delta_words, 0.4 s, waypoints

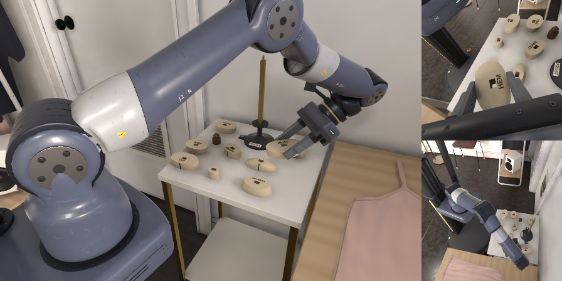R 166 401 588, -77 64 -7, -10 -2 99, 53. Base. Camera 507, -3 54 84, 100 5 0

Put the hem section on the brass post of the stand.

R left 20 up 29 away 3 tipaway 1 ccw 25 tipright 2 close 4 B500500500
